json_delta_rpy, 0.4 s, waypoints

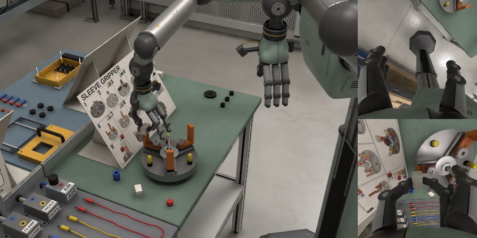R 632 -127 149, 0 0 -100, -82 57 0, 14, tips 0 -16 144, 23 77 145, 0 16 146, -23 78 145. L 309 131 439, 0 0 -100, 0 -100 0, 126, tips 0 76 145, 23 -74 147, 0 -74 147, -23 -74 147. Base. Camera 697 1176 1119, -11 -80 -59, -99 14 -1

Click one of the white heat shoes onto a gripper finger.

{"right": {"position": {"x": 0.0, "y": -1.0, "z": 3.9}, "rotation": {"roll": -0.1, "pitch": 0.2, "yaw": 0.0}, "grip": 0.00, "thumb": {"thumb_x": 0.0, "thumb_y": 26.9, "thumb_z": -14.4}, "index": {"index_x": 0.0, "index_y": 0.1, "index_z": -0.1}, "middle": {"middle_x": 0.0, "middle_y": -42.0, "middle_z": -27.0}, "ring": {"ring_x": 0.0, "ring_y": 0.1, "ring_z": -0.2}}, "left": {"position": {"x": 2.1, "y": -0.4, "z": -0.1}, "rotation": {"roll": 0.0, "pitch": 0.1, "yaw": 0.0}}, "base": {"forward": 0.1, "left": 0.0, "turn_left": 0.0}}
